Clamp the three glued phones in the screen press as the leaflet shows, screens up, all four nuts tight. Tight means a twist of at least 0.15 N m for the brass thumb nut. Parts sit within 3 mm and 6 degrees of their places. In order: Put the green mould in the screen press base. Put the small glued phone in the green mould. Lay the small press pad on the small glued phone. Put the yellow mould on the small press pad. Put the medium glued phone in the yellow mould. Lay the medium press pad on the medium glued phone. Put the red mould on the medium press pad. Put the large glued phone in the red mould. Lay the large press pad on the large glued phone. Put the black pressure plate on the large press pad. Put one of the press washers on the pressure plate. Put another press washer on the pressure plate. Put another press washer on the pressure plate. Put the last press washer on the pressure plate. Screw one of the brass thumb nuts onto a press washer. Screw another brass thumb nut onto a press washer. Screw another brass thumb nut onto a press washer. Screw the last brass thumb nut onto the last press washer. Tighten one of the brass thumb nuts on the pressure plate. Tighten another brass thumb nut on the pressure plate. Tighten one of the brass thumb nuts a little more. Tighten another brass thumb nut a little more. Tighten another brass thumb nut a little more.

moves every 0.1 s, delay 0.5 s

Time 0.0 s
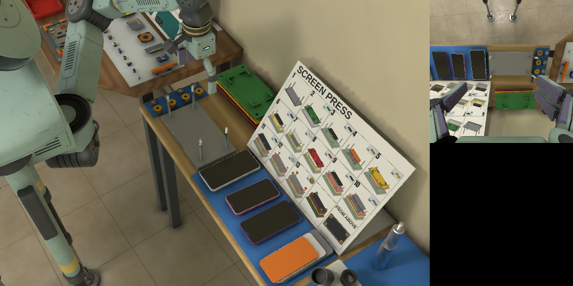C549 R490700478500600500451500587120e419679519

hold
R502501503500497500500e496495498
R505502507500493500500e494491496
R511508514500486500500e495493497
R518516522500478500500e498497499
R523523528500472500500
R523525529500471500500
R524527530501470499500
R524527530501470499500
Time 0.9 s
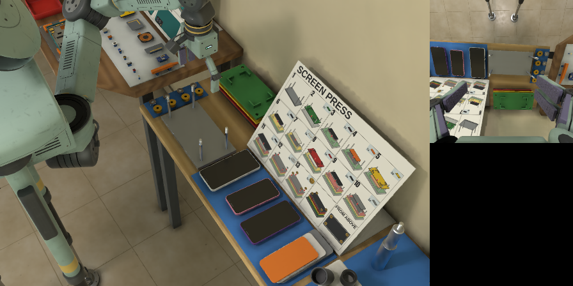C549 R492702481500600500442500582120e418676518

R524528529501469499500
R525530529500469499500
R524530529500470499500
R524530530501470499500
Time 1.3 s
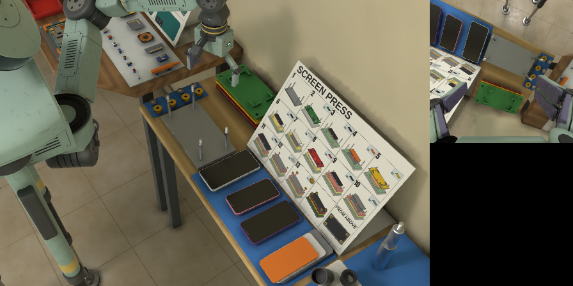C549 R502712493499600500414499551120e419677519

R525532531501470499500
R525533530501470499500
R523534529501471499500
R522534527500472500500
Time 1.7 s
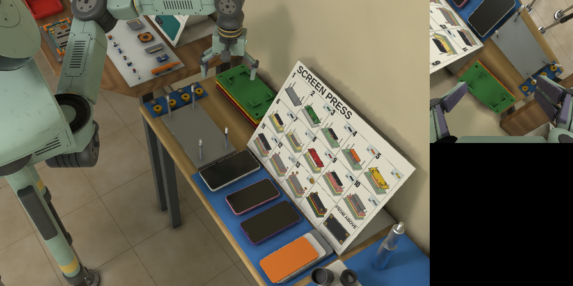C549 R512724505499600499400499509120e425679519

R516529520500479500500
R510522511501489499500
R504513504501496499500
R502506500
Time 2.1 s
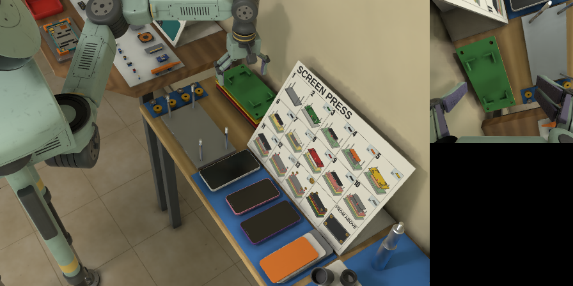C549 R523738518500600500406499466120e433684520

hold
hold
R500500500
hold
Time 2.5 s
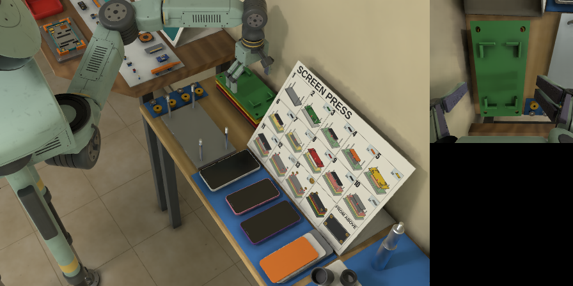C549 R527747523499600500415499448120e437689520

hold
R500505500
R499511500
R499516500
R499517500
R500513500
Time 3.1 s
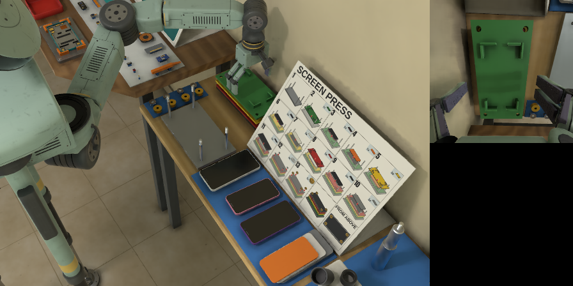C549 R528748523500600500415500448120e437689520

R500509500
R500505500
hold
hold
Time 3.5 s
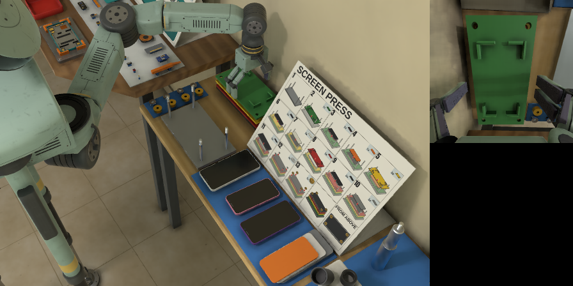C549 R527754523500600500415500448120e437692521

R500500500500500500478
hold
hold
hold
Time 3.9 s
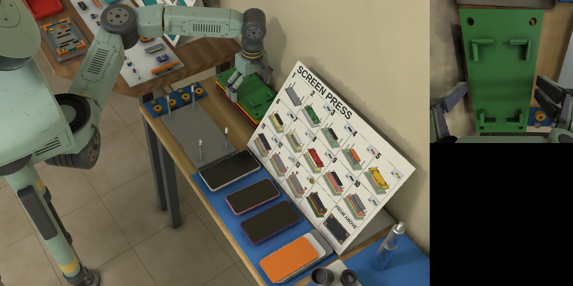C549 R527756523500600500415500448120e437693521

hold
hold
hold
hold
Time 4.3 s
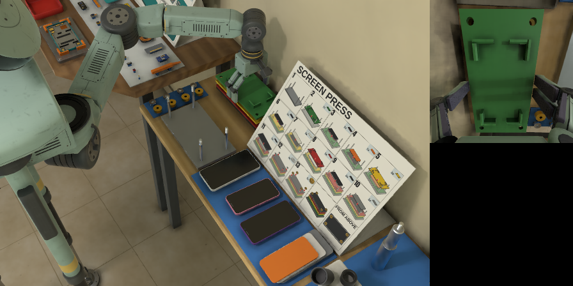C549 R527756523500600500415500448112e437693521

hold
hold
R498492498
R494484495
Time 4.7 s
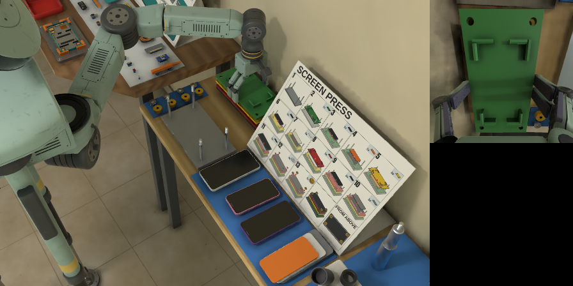C549 R527756523500600500415500448110e437693521

R484476487
R473474478
R466475472500501500500
R463479469
R462484469e468496501
R462486469499501501500e468502502
R461489468
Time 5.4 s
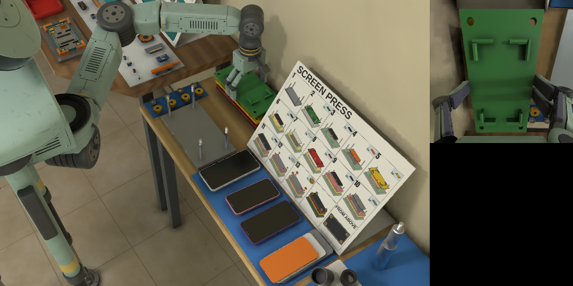C549 R523749520500600500415500448110e430688521

R461492467499501501500
R462497468
R467501474499501500500
R478506482
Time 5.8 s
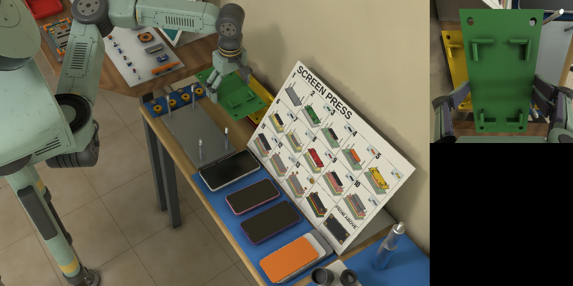C549 R507741507500600501414501449110e416684522

R489509490
R497507497
hold
R499500500
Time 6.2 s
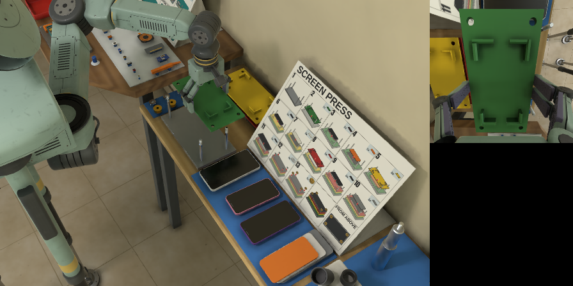C549 R491739495500600501413501450110e403683520

hold
hold
hold
hold
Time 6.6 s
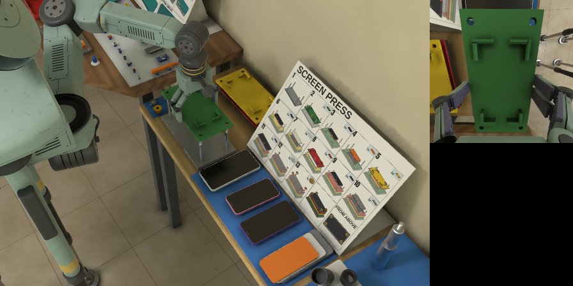C549 R486742491500600500413500450110e401684521

R500504500
R500509500500501500500
R500511500
R500508500
R500504500
hold
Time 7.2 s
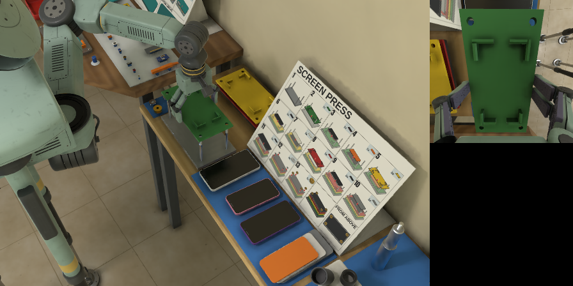C549 R486743491500600500413500450110e400684521

hold
hold
R500509500
R500519500
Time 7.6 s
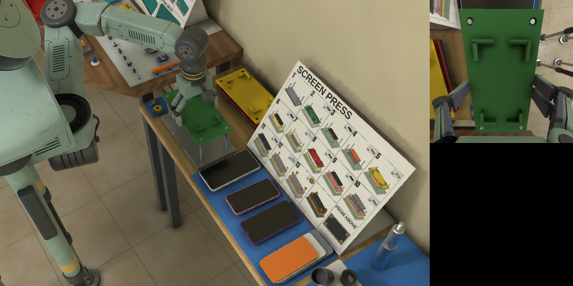C549 R486746491500600500413500451110e401686521

R500529499
R500534499
R500535499
R500531500
R500523500
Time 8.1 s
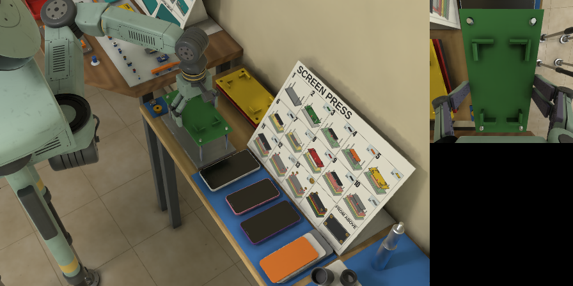C549 R486749491500600500413500451110e401688522

R500515500500500500514
hold
hold
R500503500
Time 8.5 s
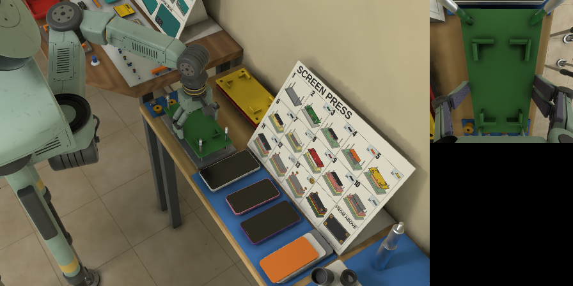C549 R486763491500600500413500451110e402694524

hold
hold
R500492500
R500481499500499500490
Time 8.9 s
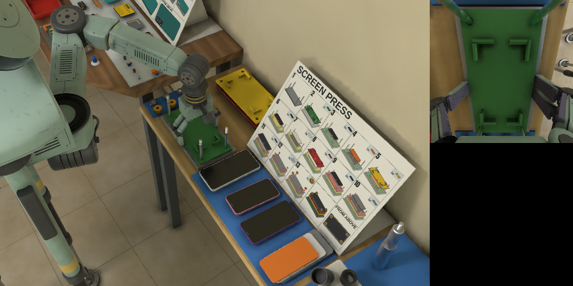C549 R486768491500600500413500451120e403696524

R503464496500497500460
R505453492500494500460
R510449485500489500460
R514451478500484500500e520478495
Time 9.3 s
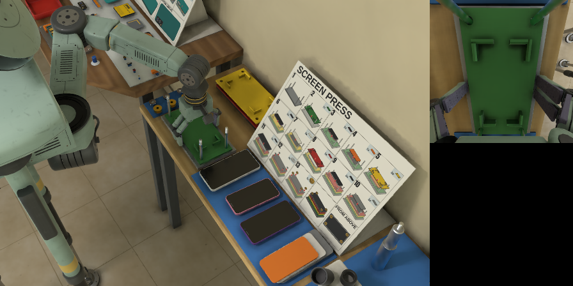C549 R486768491500600500413500451120e403695524

R520458470500478500500e534486497
R525467464500473501500e543494500
R528477459500470501500e549491496
R528488457500468500500e551494494
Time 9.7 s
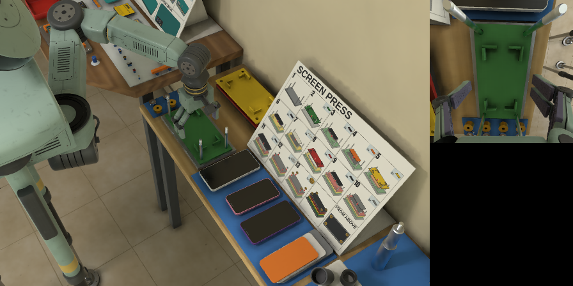C549 R488752489500600500416500446101e404686522

R528497456500468500500e552501493
R529503456499467500500e552502490
R529510456499467499500e552505487
R528515458500468499500e550507485
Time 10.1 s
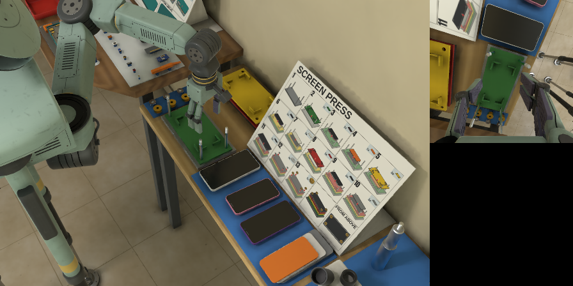C549 R496736475500600500439500421073e421681520

R528521458500468499500e548507482
R528526459500469500500e548514481
R526532463500472499500e543517482
R522536468500476499500e535515483
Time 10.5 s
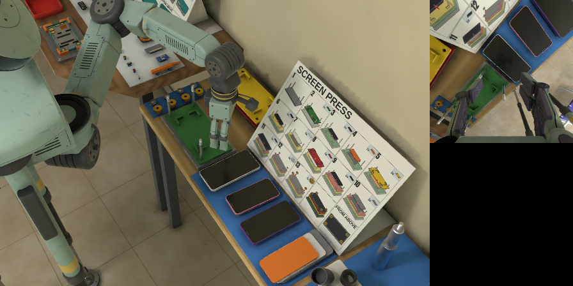C549 R508735457499600500482500402073e443681515

R513532480499484499500
R506524491499493499500
R502513498
R501505500
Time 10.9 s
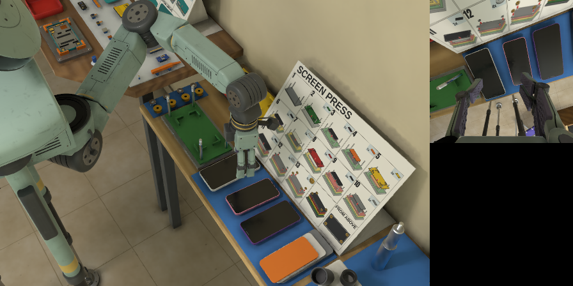C549 R519744439499600500526501404073e463686507

hold
hold
R500500500
R500500500500499500500
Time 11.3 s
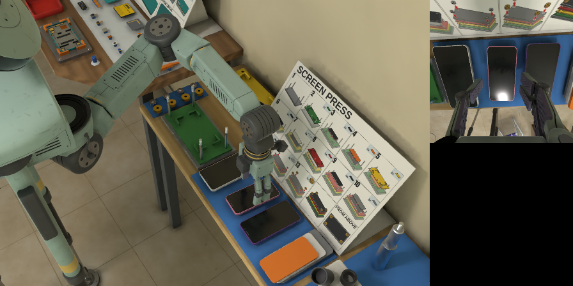C549 R523756432500600500544500410073e469690503

hold
R500500500
hold
hold
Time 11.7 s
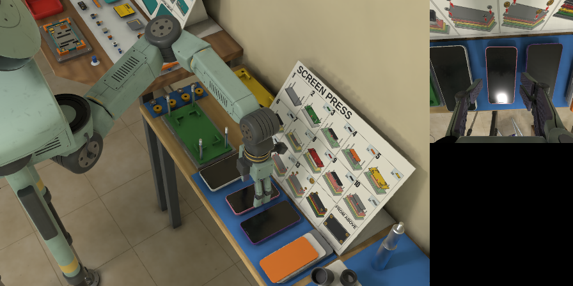C549 R524757432500600500544500410073e469690503

R500508500
R500516500
R500517500
R500513500
R499507500
R500503500
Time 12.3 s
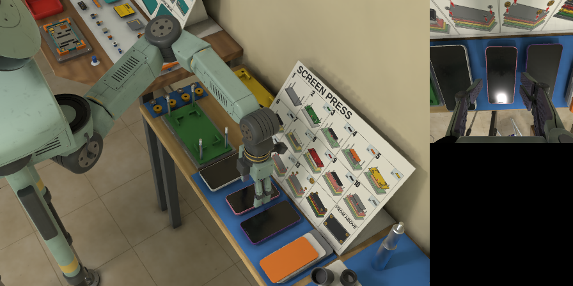C549 R524757432500600500545500411073e469690503

R500500500
R500500500500500500480
hold
hold
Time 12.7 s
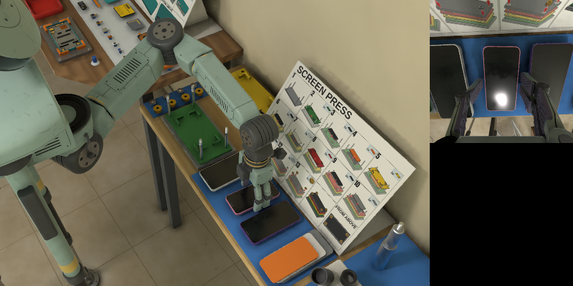C549 R524763432500600500545500411073e470693504

hold
hold
hold
hold
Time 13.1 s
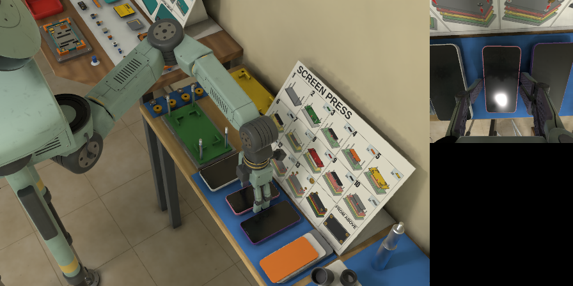C549 R524764432500600500545500411069e470693504

hold
R498492504500503500500
R494483509500507500500
R488473518500514500500
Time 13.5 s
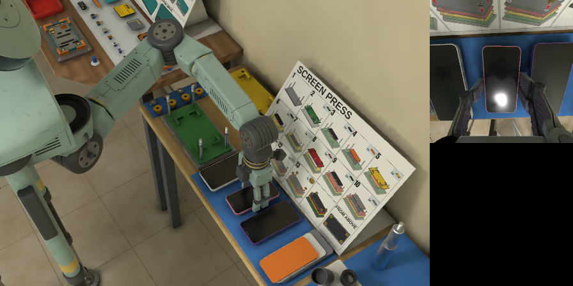C549 R524764432500600500545500411065e470693504

R482467526500520500500
R478464533500524500500
R476465536501526501500
R475468538501528501500
R475469539500529501500e461506518
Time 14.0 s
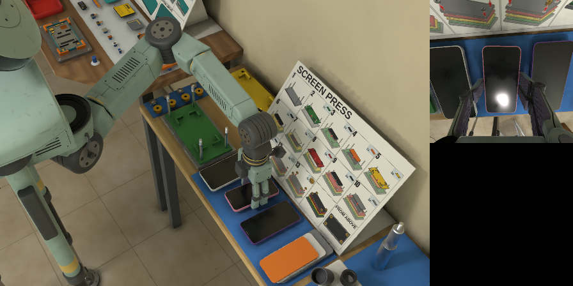C549 R522759434500600500538499408065e465690507

R473471540500530501500
R473475541501530501500
R473481542501531501500e454498510
R472486543500532501500e448491506
